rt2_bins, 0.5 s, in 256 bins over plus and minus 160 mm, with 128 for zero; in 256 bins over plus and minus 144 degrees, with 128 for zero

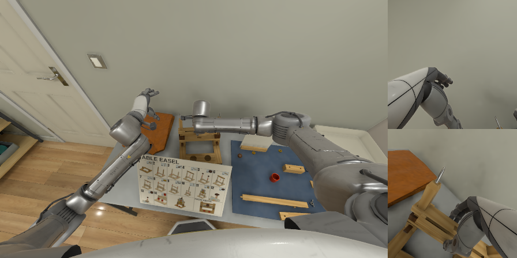R 648 -79 156, -21 0 -98, 98 -6 -21, 45, tips 13 18 134, 26 79 135, 7 79 136, -11 47 60. L 652 112 363, 59 -36 -72, -78 -6 -62, 104, tips 9 10 133, 25 -112 135, 6 -113 135, -11 -113 131. Base. Camera 132 -8 825, 62 -7 -79, -11 -99 0

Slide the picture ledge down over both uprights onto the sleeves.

0 125 128 113 128 128 128 181 128 128 128 128 128 128 128 128 128 128 128 128 128 128 128 128 128 128 0 128 128 128 128 128 128 128 128 128 128 128 128 128 128 128
